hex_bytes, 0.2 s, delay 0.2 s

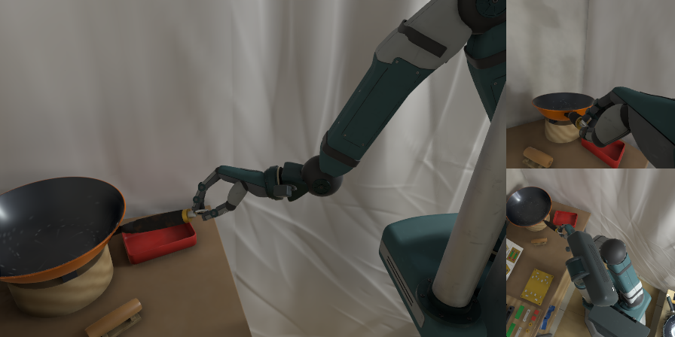R -93 460 596, -69 67 -28, -64 -39 66, 7, tips 15 35 123, 23 58 125, 6 56 123. Base. Camera 1468, 0 52 85, 100 -1 0

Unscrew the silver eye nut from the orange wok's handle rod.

81F7FE7FD7D850C351ECE7F87EF80780080080080081280B800800800
